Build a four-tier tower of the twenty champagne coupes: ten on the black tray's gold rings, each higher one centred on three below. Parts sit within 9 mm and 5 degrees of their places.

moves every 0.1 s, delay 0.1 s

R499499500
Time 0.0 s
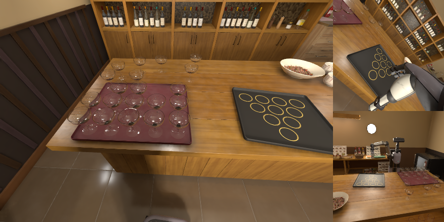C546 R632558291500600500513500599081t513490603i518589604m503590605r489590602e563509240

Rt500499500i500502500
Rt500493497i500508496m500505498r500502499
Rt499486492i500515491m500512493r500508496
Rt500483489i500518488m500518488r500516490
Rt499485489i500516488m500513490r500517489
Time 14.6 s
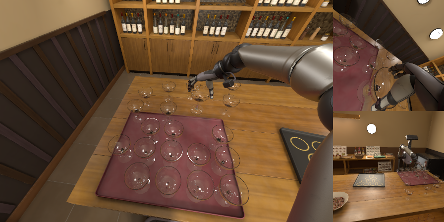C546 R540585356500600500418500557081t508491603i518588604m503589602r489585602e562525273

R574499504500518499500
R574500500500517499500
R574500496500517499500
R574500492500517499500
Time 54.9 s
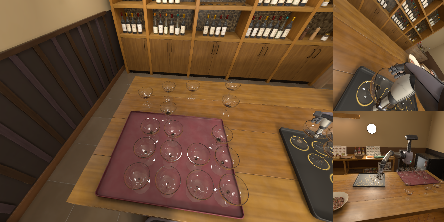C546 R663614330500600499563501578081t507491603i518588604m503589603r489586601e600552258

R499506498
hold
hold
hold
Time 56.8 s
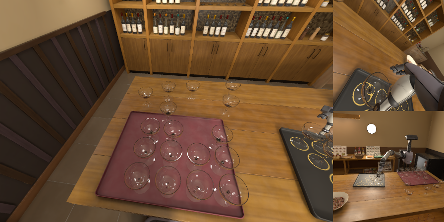C546 R664606330500600499563500578081t513482599i517596601m503597600r490599597e599550258

hold
hold
B500499499
B500496490
B501490473
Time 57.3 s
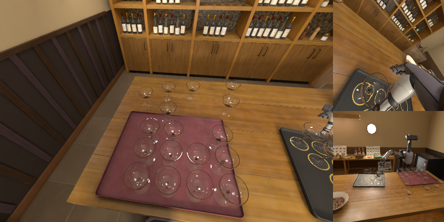C546 R663605330500600499563500578081t513482599i517596601m503598601r490598597e600549257

B502483454
R502500498 B502478442
B502476437
B502477439
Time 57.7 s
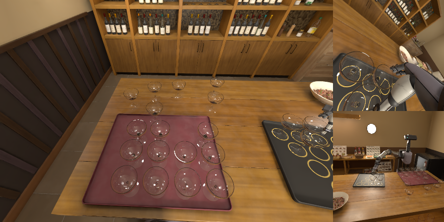C546 R664605330500600499563500578081t513482599i517596601m503598601r490598597e600550257

R497497500501500500500 B502481449
R496497500 B501487465
hold
hold
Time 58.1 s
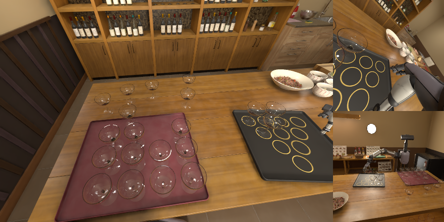C546 R663605331500600500563500578081t513482599i517596601m503598601r490598597e598549258

hold
hold
hold
hold
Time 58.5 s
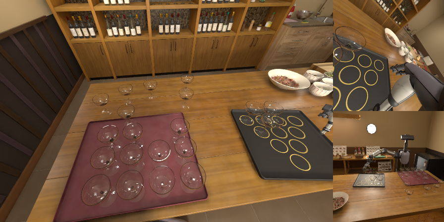C546 R664605330500600500563500578081t513482599i517596601m503598601r490598597e600549257

hold
hold
R492497503
R484495508501499501500
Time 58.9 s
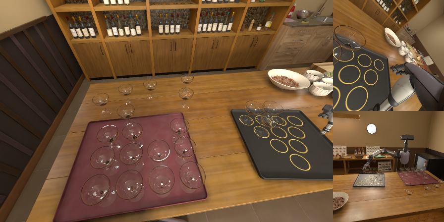C546 R663605330500600500563500578081t513482599i517596601m503598601r490598597e599549258

R469491516502496502500
R455489522503494504500
R443489528504492505500
R436492530504491506500
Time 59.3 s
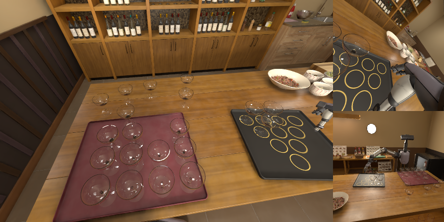C546 R656604334498600502561500580081t513482599i517596601m503598601r490598597e597545258

R432496530504491506500
R431498530504490507500
R430498529504490507500
R429498528504490507500
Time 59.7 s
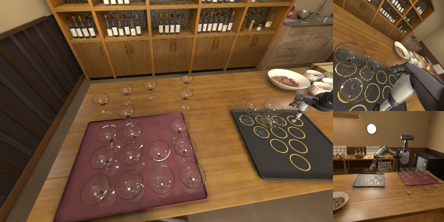C546 R633602345490599506551500586081t513482599i517596601m503598601r490598597e592538259

R428499525504490507500
R427499524504490507500
R427499523503490508500
R427499522503491508500
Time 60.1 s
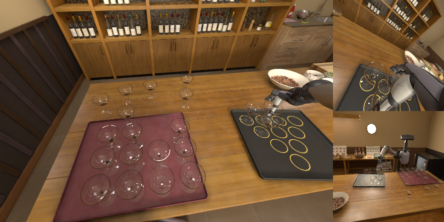C546 R611602354483598508542500591081t513482599i517596601m503598601r490598597e587534262

R427500520503491508500
R426500518503490507500
R425499517503490508500
R425499516502490508500
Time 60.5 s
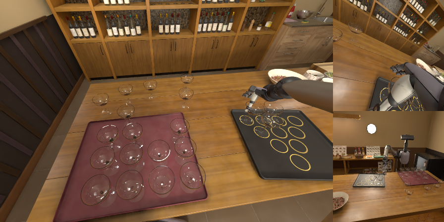C546 R591602360475596509534500594081t513482599i517596601m503598601r490598597e584533265

R425499514502490508500e487501514
R425500513502490508500e486502515
R424499511502491508500e486503515
R424500510502491508500e483503516
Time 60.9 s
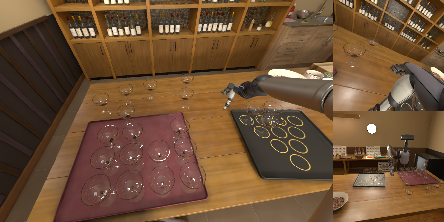C546 R568602365466594508523500597081t513482599i517596601m503598601r490598597e579532269

R424499508502491508500
R424500507502490508500
R424499505501490508500
R424500503501490508500
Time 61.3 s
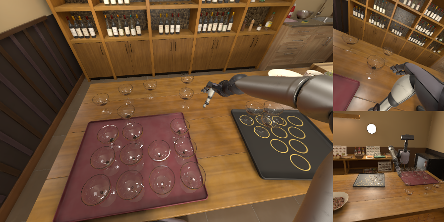C546 R544602368457590506513500599081t513482599i517596601m503598601r490598597e573533275

R423499502501490508500
R423499501501490508500
R423500499500490508500
R423500497500491508500
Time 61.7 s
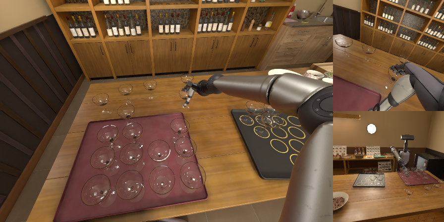C546 R517602369449586501501500600081t513482599i517596601m503598601r490598597e564536282

R423500496500491508500
R423500494500491508500
R424499493499490508500
R424500491499490508500
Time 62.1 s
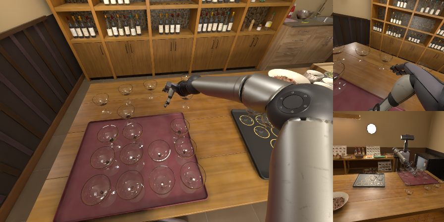C546 R496602368443582496492500600081t513482599i517596601m503598601r490598597e557539286

R424500489499490508500
R425501488499490508500
R427504487499491508500
R431508486499491508500
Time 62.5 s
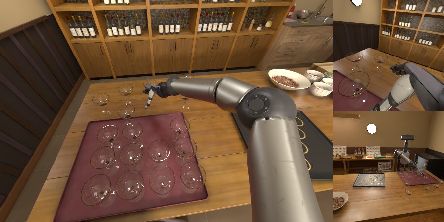C546 R470602365436576487480500598081t513482599i517596601m503598601r490598597e544546292

R442510487499493507500
R456509490499495505500
R474506493499497503500
hold
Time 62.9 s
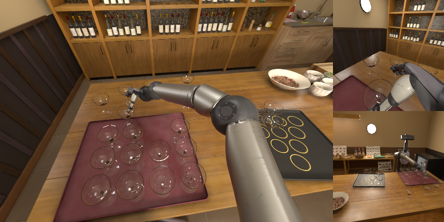C546 R452605361433571481473500596081t513482599i517596601m503598601r490598597e536553294

hold
hold
hold
hold
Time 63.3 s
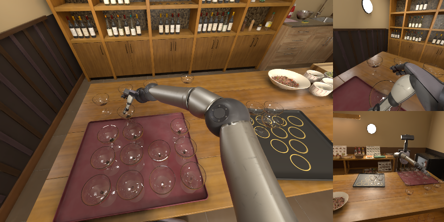C546 R450605360432571480472500596081t513482599i517596601m503598601r490598597e535554294

hold
hold
R501500499
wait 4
R500503498
R500507497
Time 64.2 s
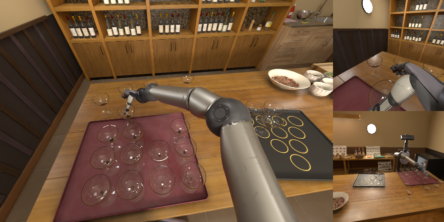C546 R450606360432571480472500596081t513482599i517596601m503598601r490598597e535554294

R500518497
R500526497
R500528498
R500524499
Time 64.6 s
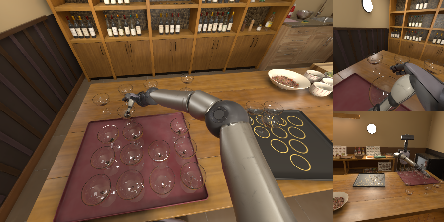C546 R450612360432571480472500596081t513482599i517596601m503598601r490598597e536558295

R499515499
R499507499
hold
hold
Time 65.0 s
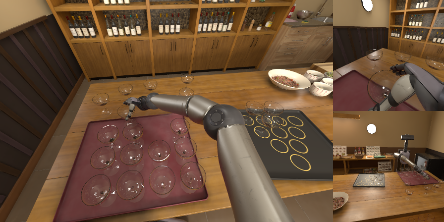C546 R450616360432571480472500596081t513482599i517596601m503598601r490598597e536560296

hold
Rt502501501i501495502m500495501r499495502
Rt502507503
Ri501496502m500495501r499495502
Rt497506503i500502499m500495501r500495502
Rt495510503i499500500m500495501r500495502
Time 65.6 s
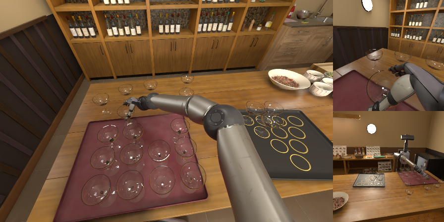C546 R450616360432571480472500596081t514486601i518590604m503593602r489593599e536560296

Rt493510503i500501500m500495501r500495501
Rt492511502m500495501r500495501
Rt493511502i500499500m500495501r500495501
Rt494511502r500495501
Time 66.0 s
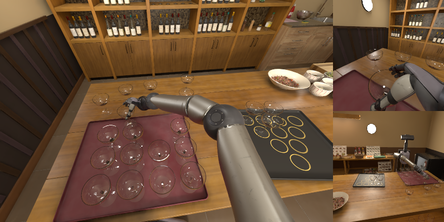C546 R450616360432571480472500596081t509491603i518592603m503589603r489587601e536560296

Rt497511502i500499500r500495501
Rt499511502m500495500r500495501
Rr501495501
hold
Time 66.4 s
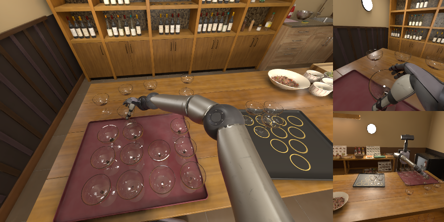C546 R450616360432571480472500596081t507493603i519592603m503589603r488584602e536560296

hold
Rt499505501m500498500r500498500
Rt499500500m500501500r499500500
Rt500499500i500502499m500502499r500502500
Rt500498499i500503498m500503498r500503500
Rt499498499i500505497m500504497r500504500
Rt500494497i500505497m500507497r500509498
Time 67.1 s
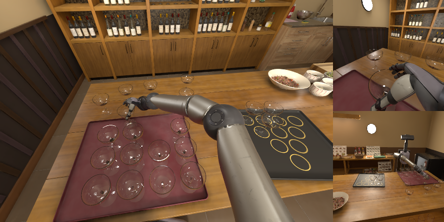C546 R450616360432571480472500596081t508489602i519594601m503592601r488586602e536560296

Rt501491495i499502499m500505499r501510496
Rt502492495i499500500m501503501r501508497
Rt502497498m501499502
R498500499t501501501m501499502
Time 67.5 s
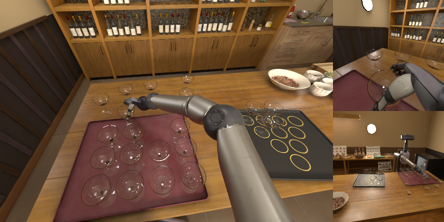C546 R450616360432571480472500596081t510481598i518596600m503597601r489596599e536560296

Rt504502502
Rt502501501
Rt502501500
hold
